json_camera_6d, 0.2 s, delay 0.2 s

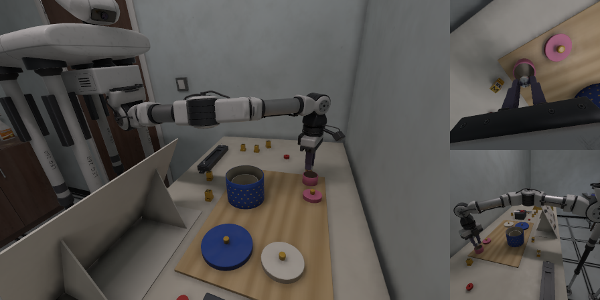R 311 54 744, 8 91 41, -60 37 -71, 22. Base. Camera 461, -9 -91 -40
{"arm": {"position": [0.311, 0.054, 0.744], "rotation": [0.798, 0.193, -0.572, -0.598, 0.371, -0.710], "gripper": 0.022}, "base": [0.000, 0.000, 0.000]}

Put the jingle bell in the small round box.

{"arm": {"position": [0.316, 0.064, 0.745], "rotation": [0.797, 0.186, -0.575, -0.598, 0.370, -0.711], "gripper": 0.000}, "base": [0.000, 0.000, 0.000]}
